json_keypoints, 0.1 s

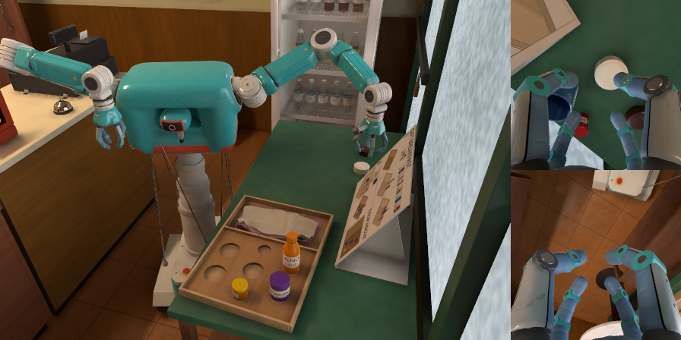R 329 -164 221, 0 -1 -100, 54 84 -1, 32, tips 0 -22 123, 23 0 123, 0 23 123, -23 0 123. L 215 698 109, -1 0 -100, -13 -99 0, 54, tips 0 34 123, 34 0 123, 0 -34 123, -34 0 123. Base. Camera 1438 331 841, -83 -3 -55, -2 100 -3
{"right": {"points": [328.9, -163.5, 341.0, 314.9, -186.4, 221.2, 343.1, -142.5, 220.9], "thumb": [0.0, -22.5, 122.8], "index": [23.0, 0.0, 123.0], "middle": [0.0, 23.2, 123.2], "ring": [-22.9, 0.0, 122.8]}, "left": {"points": [216.3, 698.0, 228.9, 210.4, 661.3, 108.8, 220.0, 735.0, 108.9], "thumb": [0.0, 33.8, 123.2], "index": [33.7, 0.0, 123.0], "middle": [0.0, -34.0, 123.4], "ring": [-33.7, 0.0, 123.4]}, "base": [0.0, 0.0, 0.000]}

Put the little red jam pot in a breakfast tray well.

{"right": {"points": [329.3, -163.4, 341.0, 315.1, -186.4, 221.2, 343.4, -142.3, 220.8], "index": [23.5, 0.0, 123.6], "middle": [0.0, 23.1, 123.3], "ring": [-23.5, 0.0, 122.9]}, "left": {"points": [193.5, 741.9, 226.4, 187.1, 705.5, 106.4, 196.7, 779.0, 106.5], "thumb": [0.0, 34.0, 123.2], "index": [33.0, 0.0, 122.9], "middle": [0.0, -34.1, 123.3], "ring": [-33.8, 0.0, 123.4]}, "base": [-0.1, 0.0, 0.000]}
